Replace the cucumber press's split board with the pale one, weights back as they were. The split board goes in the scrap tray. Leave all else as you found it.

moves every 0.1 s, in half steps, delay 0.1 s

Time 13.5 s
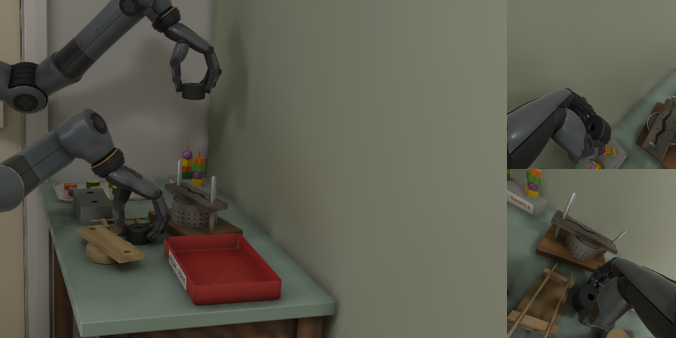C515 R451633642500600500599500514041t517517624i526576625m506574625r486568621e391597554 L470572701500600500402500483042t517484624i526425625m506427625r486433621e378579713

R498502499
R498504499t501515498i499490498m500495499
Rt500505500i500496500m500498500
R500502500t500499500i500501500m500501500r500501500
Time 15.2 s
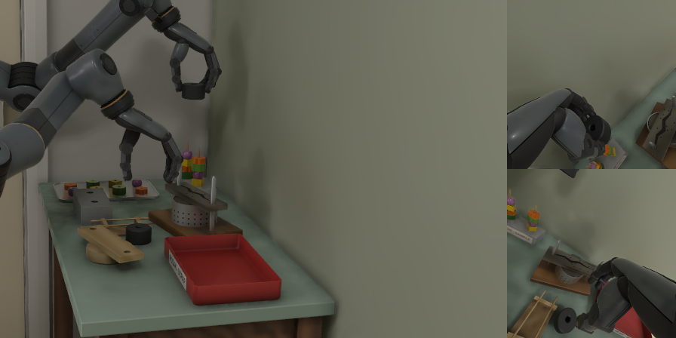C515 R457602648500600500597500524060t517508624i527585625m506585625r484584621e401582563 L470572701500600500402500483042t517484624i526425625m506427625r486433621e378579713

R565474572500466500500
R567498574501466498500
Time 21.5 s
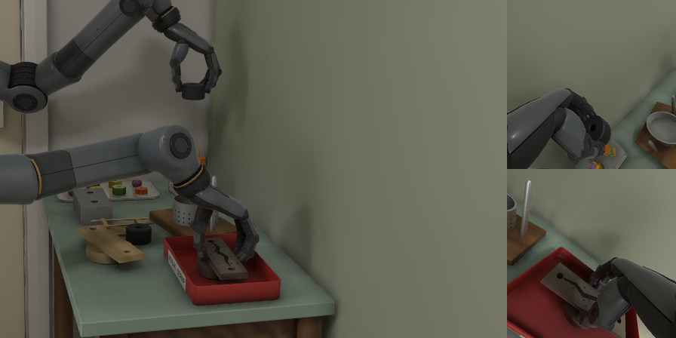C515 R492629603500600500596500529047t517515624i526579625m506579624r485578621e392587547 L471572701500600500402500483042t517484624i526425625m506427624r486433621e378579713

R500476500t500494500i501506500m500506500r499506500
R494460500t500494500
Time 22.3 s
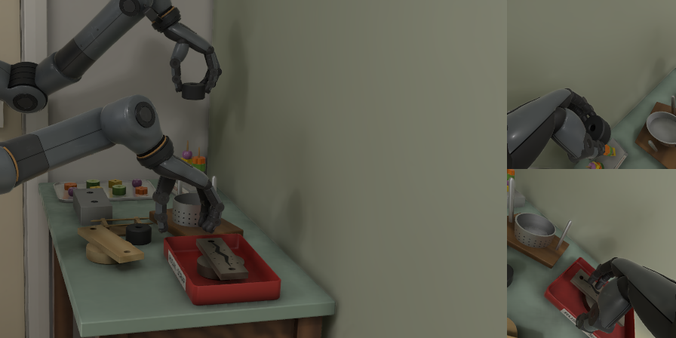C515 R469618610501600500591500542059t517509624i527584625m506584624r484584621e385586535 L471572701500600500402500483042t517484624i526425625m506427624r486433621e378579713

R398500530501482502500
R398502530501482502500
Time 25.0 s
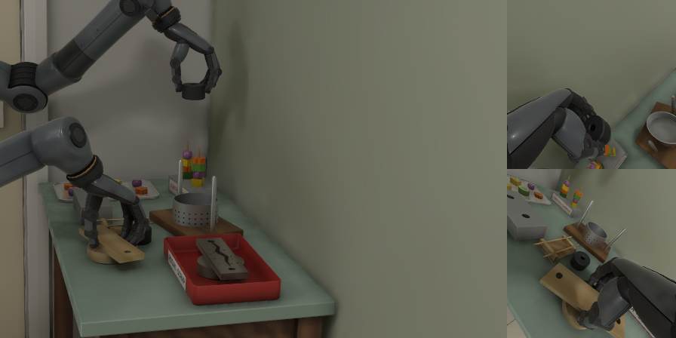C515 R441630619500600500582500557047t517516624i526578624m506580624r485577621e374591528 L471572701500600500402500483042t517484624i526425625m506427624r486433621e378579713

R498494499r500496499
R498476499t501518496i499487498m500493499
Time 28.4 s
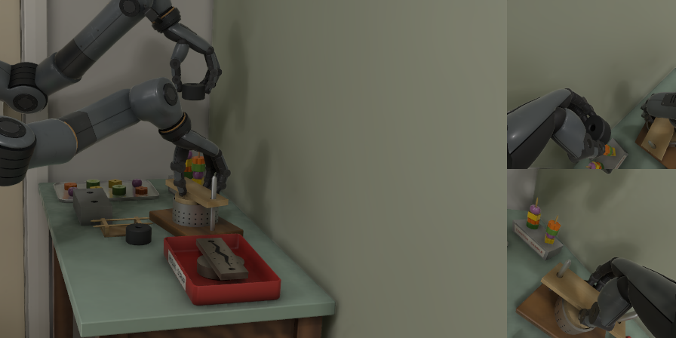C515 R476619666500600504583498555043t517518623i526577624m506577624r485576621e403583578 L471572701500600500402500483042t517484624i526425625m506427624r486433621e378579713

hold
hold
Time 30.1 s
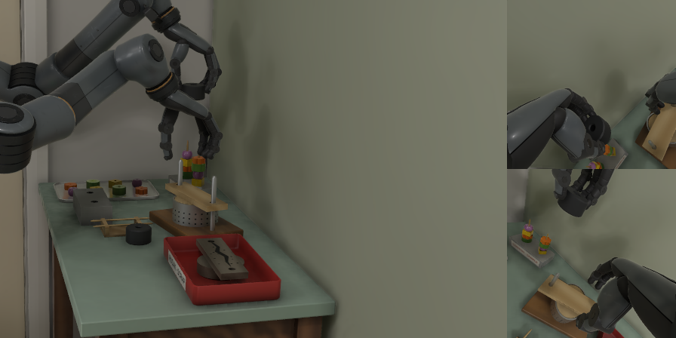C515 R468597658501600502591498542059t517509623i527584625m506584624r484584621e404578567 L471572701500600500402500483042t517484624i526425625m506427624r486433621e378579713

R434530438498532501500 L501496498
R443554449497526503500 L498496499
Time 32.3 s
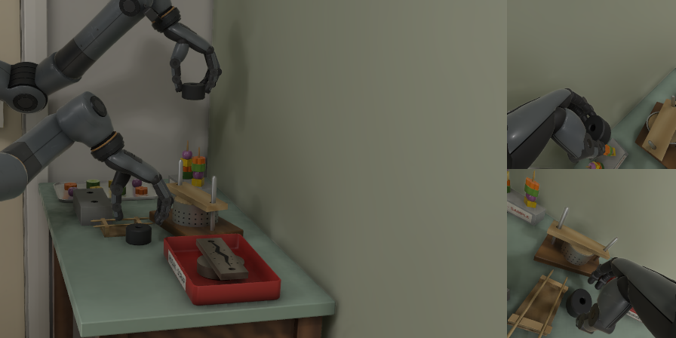C515 R451627642500600501599500514059t517509623i527584625m506584624r484584621e392594554 L471572701500600500402500483042t517484624i526425625m506427624r486433621e378579713

R498532499
R498520499
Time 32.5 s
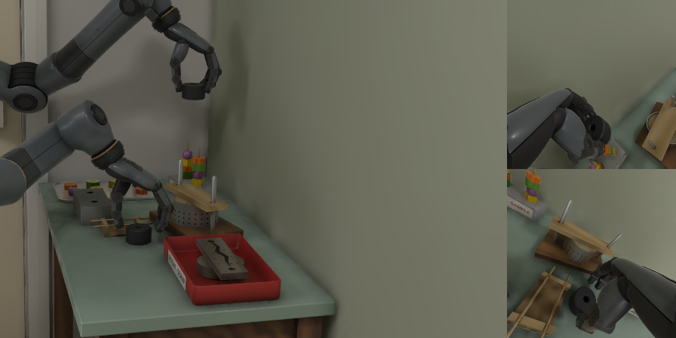C515 R451632642500600500599500514059t517509623i527584625m506584624r484584621e391595554 L471572701500600500402500483042t517484624i526425625m506427624r486433621e378579713

R498510499
hold
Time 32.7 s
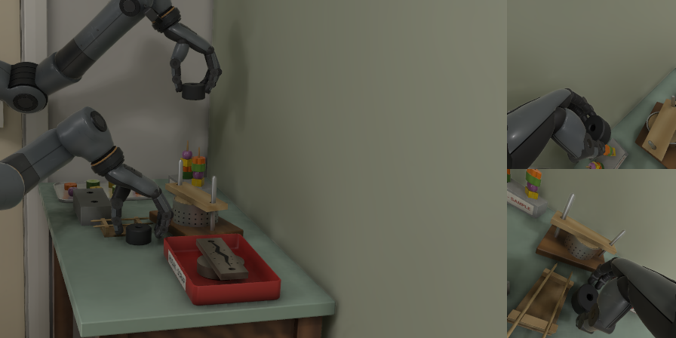C515 R451633642500600500599500514059t517509623i527584625m506584624r484584621e391596554 L471572701500600500402500483042t517484624i526425625m506427624r486433621e378579713

hold
Rt500504500i500497500m500497500r500497500
Rt500510500i499492500m500492500r501492500
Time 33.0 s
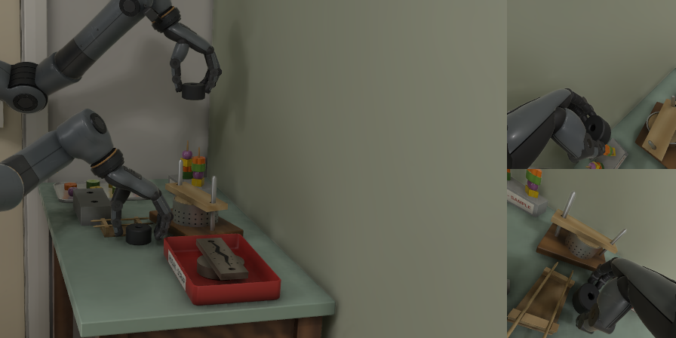C515 R451633642500600500599500514058t517510623i527584625m506584624r484584621e391596554 L471572701500600500402500483042t517484624i526425625m506427624r486433621e378579713

Rt500513500i499488500m500488500r501488500
Rt500502500i500499500m500500501r500495500
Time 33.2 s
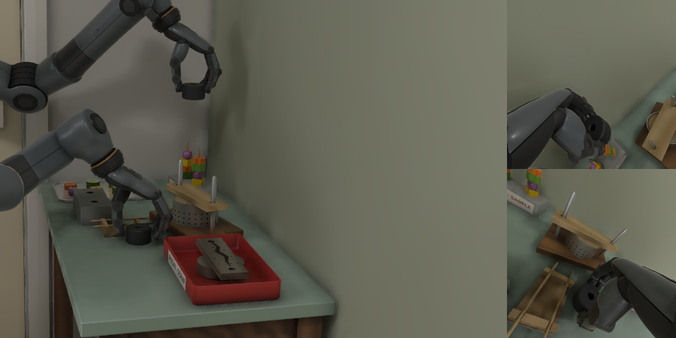C515 R451633642500600500599500514045t517516624i526578625m506577624r485577621e391596554 L471572701500600500402500483042t517484624i526425625m506427624r486433621e378579713

R500500500t500506499i500498499m500501500r500497500
Rt501514498i500494499m500500499
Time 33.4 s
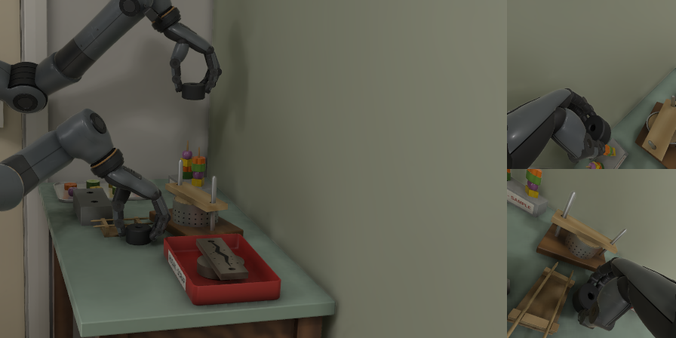C515 R451634642500600501599500514046t517516624i526578625m506578625r485575621e391596554 L471572701500600500402500483042t517484624i526425625m506427624r486433621e378579713

R500496500t501519497i499490499m500496499
R500478500i499490499
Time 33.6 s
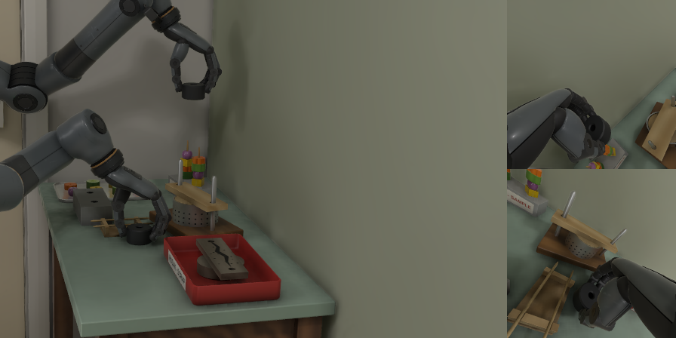C515 R451633642500600500599500514042t516519623i526579625m506577624r485574621e391596554 L471572701500600500402500483042t517484624i526425625m506427624r486433621e378579713

R500456500t502518496i499486498m500494499r500497500
R500426500i499484497m500493498e520472501
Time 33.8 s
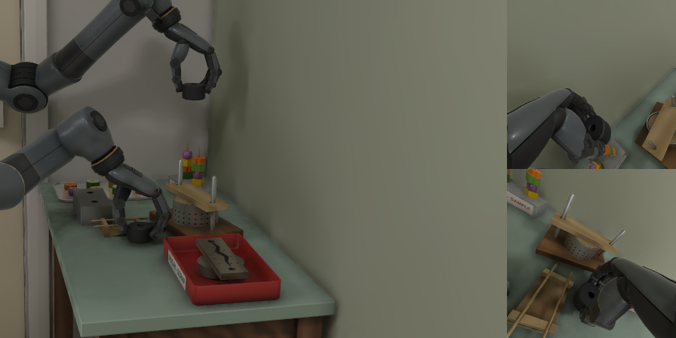C515 R451630642500600500599500514041t516520623i526579625m506577624r485574621e392595554 L471572701500600500402500483042t517484624i526425625m506427624r486433621e378579713

R502400501500498500500r500497500e526462503 Lt502480496i500513497
R514392502498492499500m500494499e527456507
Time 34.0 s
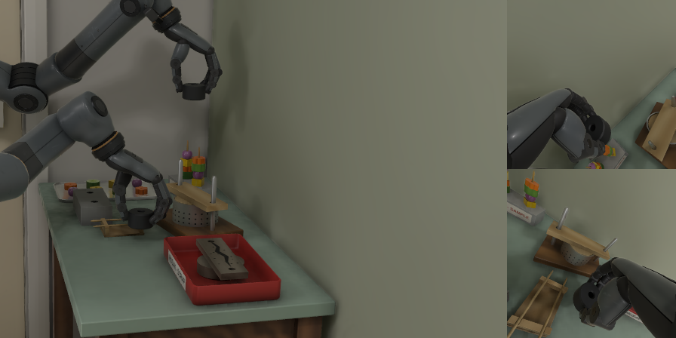C515 R451620642500600501599500514041t516519623i526578625m506576624r485571621e394591554 L471572701500600500402500483042t517484624i526425625m506427624r486433621e378579713

R525396507498486499500t503519496i499486498e528454512
R541408509500478500500e527454514
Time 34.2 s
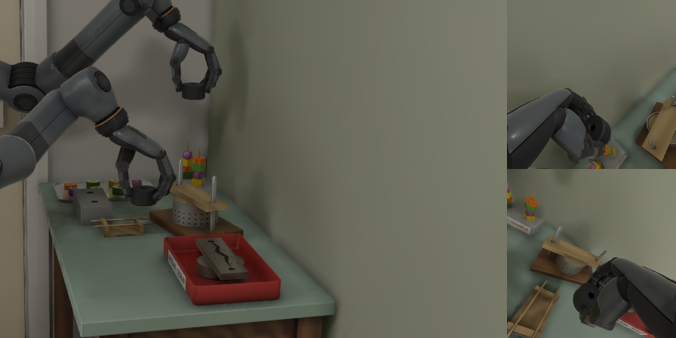C515 R454609642500600500598500520041t516519623i526578625m506576624r485571621e397586556 L471572701500600500402500483042t517484624i526425625m506427624r486433621e378579713

R555422513500472500500e523458515 L499500498
R564446515501468498500e520462518 L495512488
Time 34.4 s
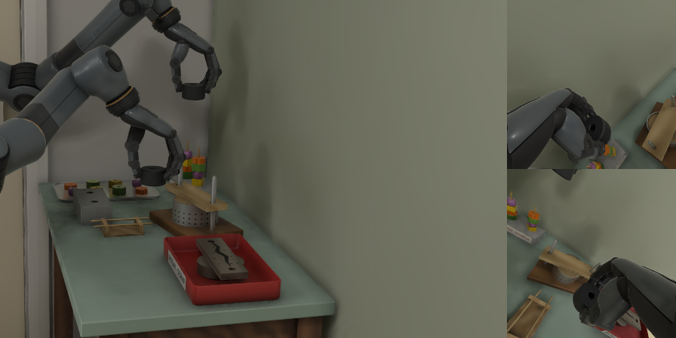C515 R460600644499600500595501530041t516519623i526578625m506576624r485571621e400581558 L471572701500600500402500483042t517484624i526425625m506427624r486433621e378579713

R566470516502466499500e517470521 L492530475
R568486517502464501500e514476525 L488554459
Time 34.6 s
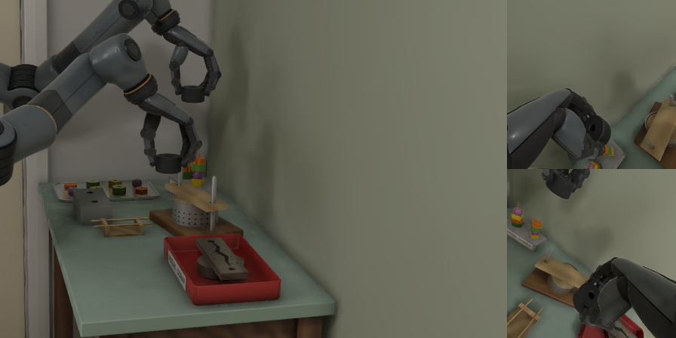C515 R467597646500600500591500542041t516519623i526578625m506576624r485571621e402578560 L470576698500600500402500483042t517484624i526425625m506427624r486433621e377582712

R569494515501464498500e514478531 L487570449
R567496514501466498500t504519496e515476537 L484578444
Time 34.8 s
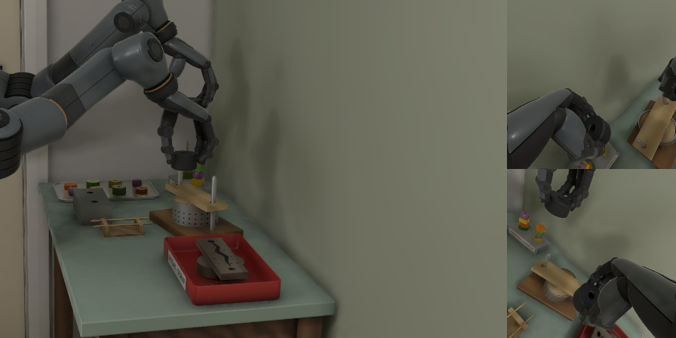C515 R475596647499600500584501554041t516519623i526578625m506576624r485571621e404575564 L469584693500600500402500483042t517484624i526425625m506427624r486433621e375588711

R562496515501468498500 L484574446
R548496513501474498500 L487558457
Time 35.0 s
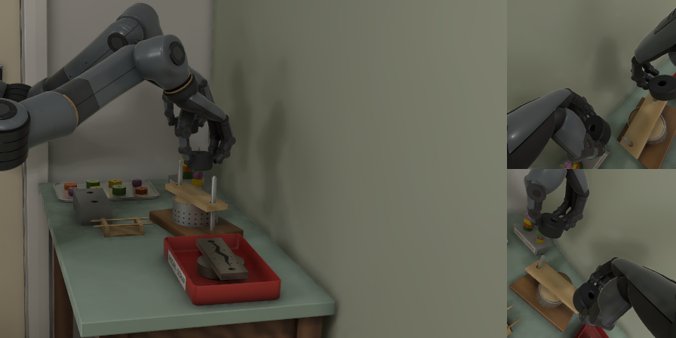C515 R482596649499600500577501564041t517519623i526578625m506576624r485571621e406572569 L467593687500600500402500483042t517484624i526425625m506427624r486433621e373593709

R531498508501482498500 L491536473e488520497
R514496504 L494516486e495506503
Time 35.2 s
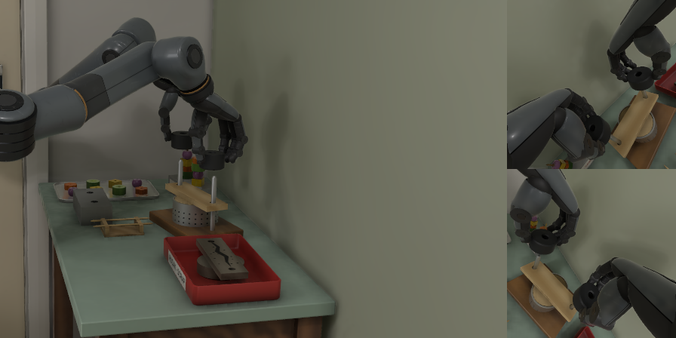C515 R486596650499600500572501570041t517519623i526578625m506576624r485571621e406570572 L467597684500600500402500483042t517484624i526425625m506427624r486433621e371596708

R502496499
hold
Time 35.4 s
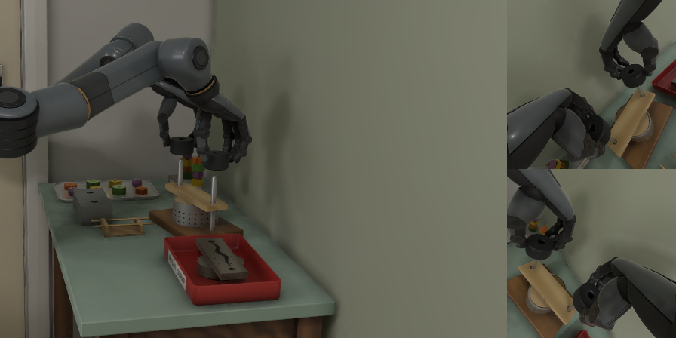C515 R487596650500600500571500570041t517519623i526578625m506576624r485571621e406570573 L466598683500600500402500483042t517484624i526425625m506427624r486433621e371596709

hold
hold
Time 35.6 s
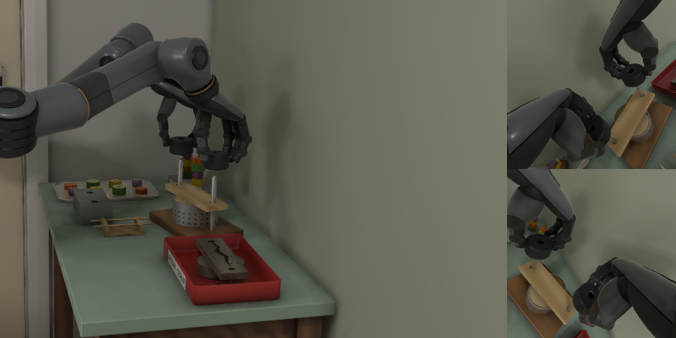C515 R487597650500600500571500570041t517519623i526578625m506576624r485571621e406570573 L466598683500600500402500483042t517484624i526425625m506427624r486433621e371596709

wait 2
L496494499
hold
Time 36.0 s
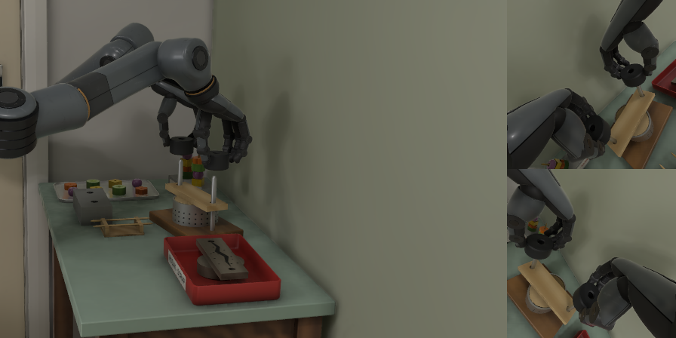C515 R487597650500600500571500570041t517519623i526578625m506576624r485571621e406570573 L466598683500600500402500483042t517484624i526425625m506427624r486433621e371596709

hold
hold
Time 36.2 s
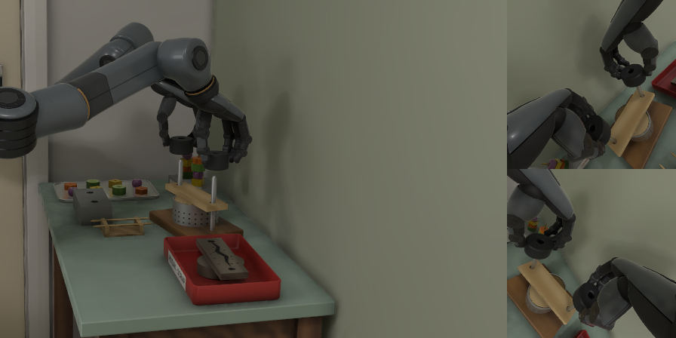C515 R487597650500600500571500570041t517519623i526578625m506576624r485571621e406570573 L466598683500600500402500483042t517484624i526425625m506427624r486433621e371596709

R496508499 L498508499
R494522498 L496522499
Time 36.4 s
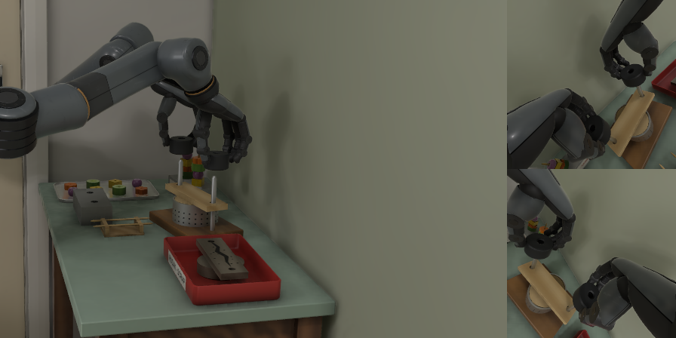C515 R486597650500600500571500570041t517519623i526578625m506576624r485571621e406571572 L466599683500600500402500483042t517484624i526425625m506427624r486433621e371596709

R495532496 L496532499
R496534499 L498532499
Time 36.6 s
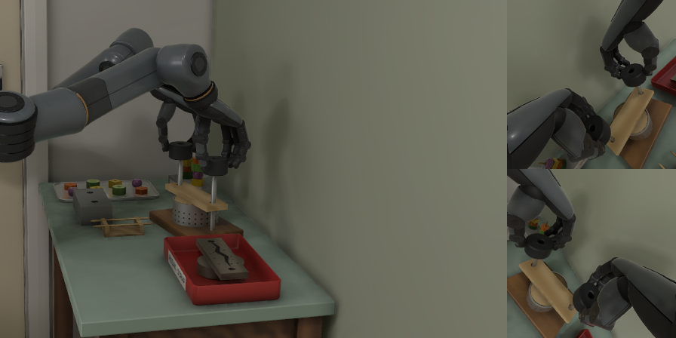C515 R486601650500600500571500570041t517519623i526578625m506576624r485571621e406573572 L466603683500600500402500483042t517484624i526425625m506427624r486433621e369598709

R496534501 L498532499
R496532501 L498532499
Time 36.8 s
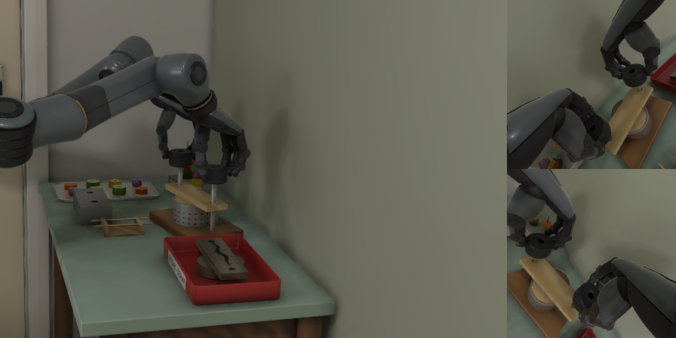C515 R486606650500600500571500570041t517519623i526578625m506576624r485571621e405575572 L466607683500600500402500483042t517484624i526425625m506427624r486433621e368600709

R498532499 L498534499
R498532499 L498532499
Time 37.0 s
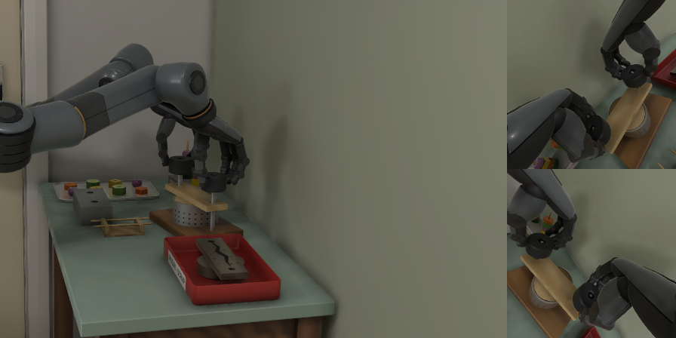C515 R486609650500600500571500570041t517519623i526578625m506576624r485571621e405576572 L466611683500600500402500483042t517484624i526425625m506427624r486433621e367601709

R498526499 L498524499
R498516499 L498518499
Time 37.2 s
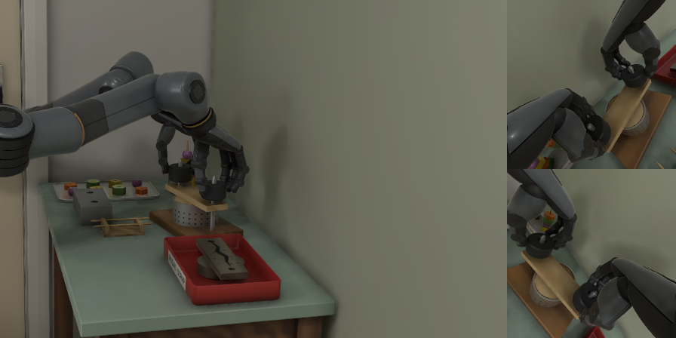C515 R486613650500600500571500570041t517519623i526578625m506576624r485571621e404578572 L466614683500600500402500483042t517484624i526425625m506427624r486433621e366603709

R498506499 L498508499
hold
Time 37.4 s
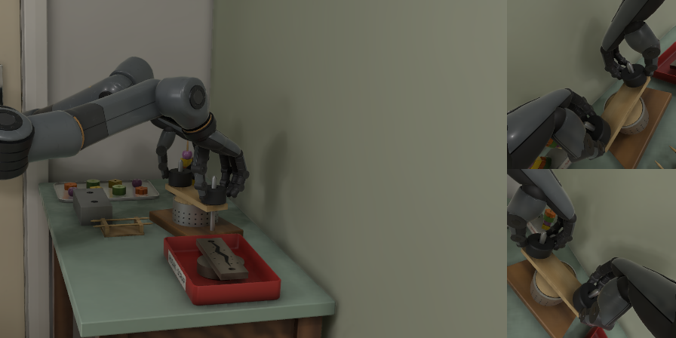C515 R486614650500600500571500570041t517519623i526578625m506576624r485571621e404578572 L466615683500600500402500483042t517484624i526425625m506427624r486433621e365603709

hold
R498498499
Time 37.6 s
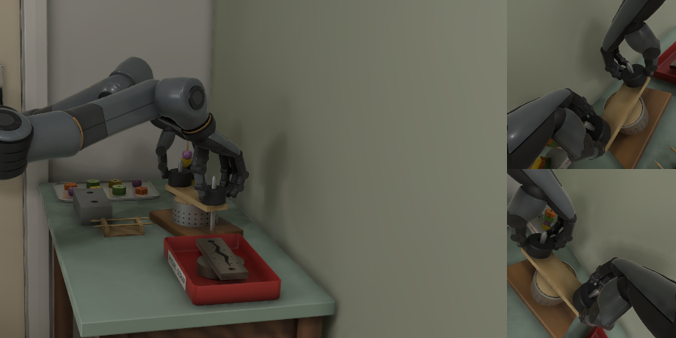C515 R486614650500600500571500570041t517519623i526578625m506576624r485571621e404579572 L466616683500600500402500483042t517484624i526425625m506427624r486433621e365603709

R498500499t502514497i499489498m500496499 L498500499t501485498i500510498m499505499
Rt501505500i500496500m500499500 Lt500495500i500503500m500502500
R498498499t500499500i500501500m500501500r500501500 L498498499t500501500i500499500m500499500r500499500
Rt500499500i500501500m500501500r500502500 Lt500501500i500499500m500499500r500498500
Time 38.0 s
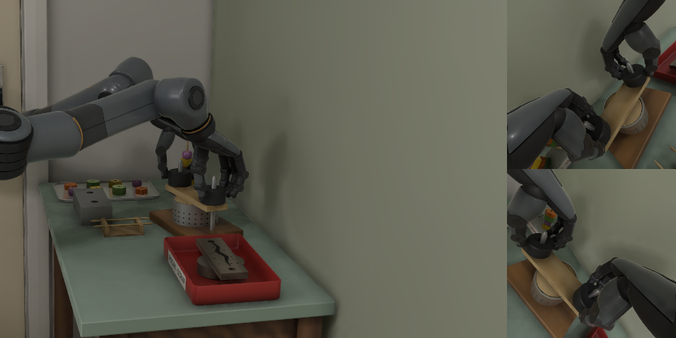C515 R486614650500600500571500570043t517518624i526579625m506576625r485571621e404579571 L466615683500600500402500483044t516486624i526424625m506426625r486433621e365603709

R500498500t500498500i500502500m500502500r500503500 L500498500t500501500i500498500m500498500r500497500
R500496500t500498500i500502500m500502500r500503500 L500496500t500502500i500498500m500498500r500497500
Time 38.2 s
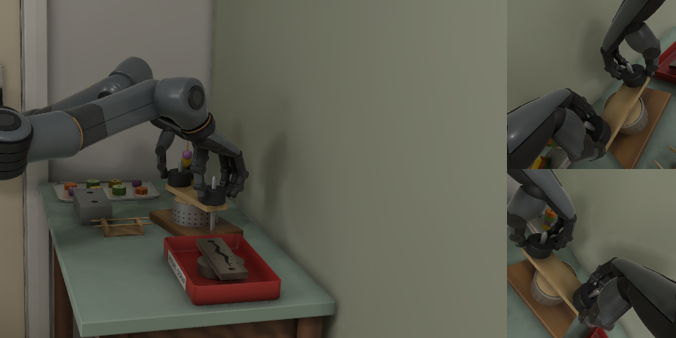C515 R486614650500600500571500570045t517517624i527580625m506577625r485573621e404579572 L466615683500600500402500483046t516487624i526423625m506425625r485431621e365603709

R500492500t500493500i501505500m500506500r499507500 L500492500t500505500i501494500m500493500r499493500
R500476500t500489500i501510500m500510500r499514500 L500474500t500509500i501490500m500488500r499484500
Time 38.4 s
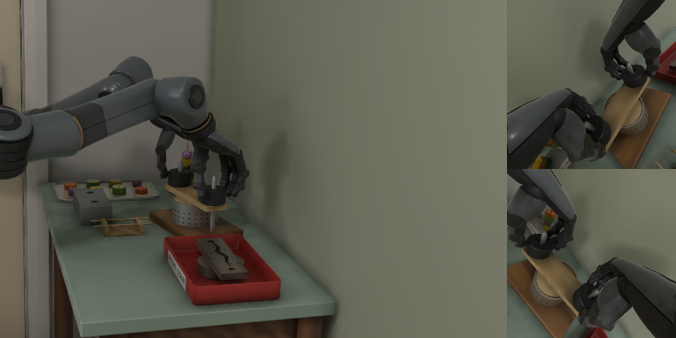C515 R486613650500600500571500570050t516515624i527582625m506580625r485575621e404578572 L466615683500600500402500483050t516488624i526421625m506423625r485428621e365603709

R498454499t500485500i501514500m500515500r498519500 L498452499t500513500i501486500m500484500r499484501
R496426493t500488500m500512500r499515500 L496426501i501488500m500487500r498481500
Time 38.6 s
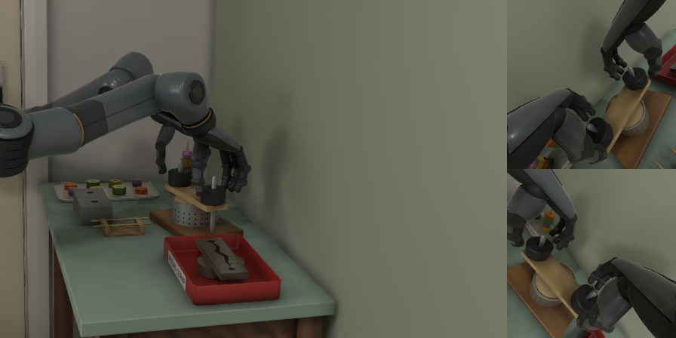C515 R486609650500600500571500570066t516506624i528590625m506588625r484587621e405576571 L466610683500600500402500483066t516495624i527413625m506413625r484417622e367601709

R493408481i500504500e507460481 L496404501m500492500r499488499
R481418455e500468454 L490392497
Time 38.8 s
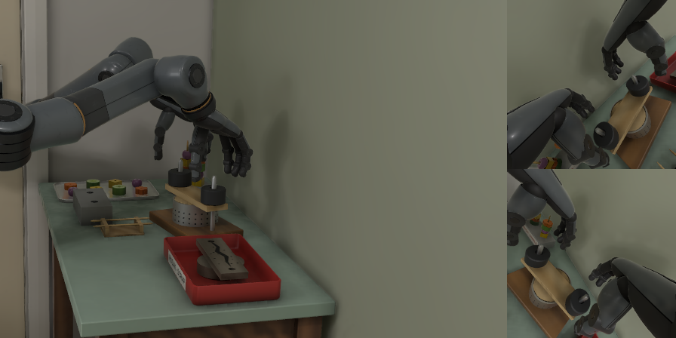C515 R485599648500600500571500570078t516500624i528595625m506594625r483594621e406572570 L466600683500600500402500483078t516501624i528406625m506406625r483407621e370597709

R470436434 L486398496
R473460432 L487420494
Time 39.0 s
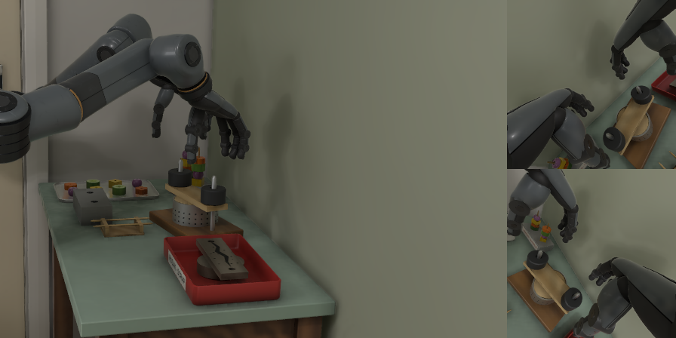C515 R482592641501600500571500570079t516499624i528595625m506595625r483595621e405571563 L464588683500600500402500483080t516501624i528406625m506405625r483405621e373592708

R482476452 L491446495
R490492476 L496474501
